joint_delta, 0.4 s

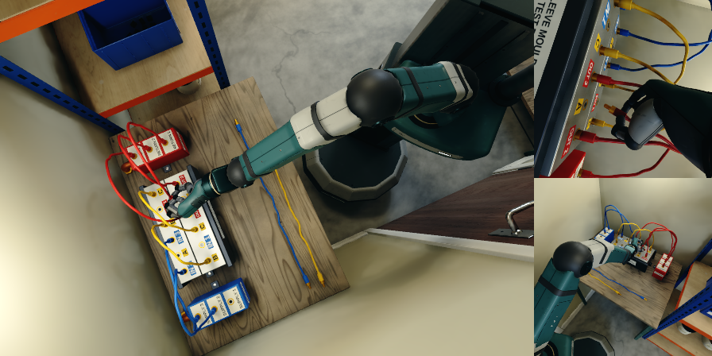R joints 44 48 90 -31 -64, 590 -545 162, 12 -87 -48, 98 5 17, 0, tips 20 36 106, 19 57 108, 6 45 62. Torso joints 657. Base. Camera 522 -269 1032, -11 -6 -99, -42 91 -1

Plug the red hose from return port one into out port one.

R500599329570503499t502525482i506475481m500500500
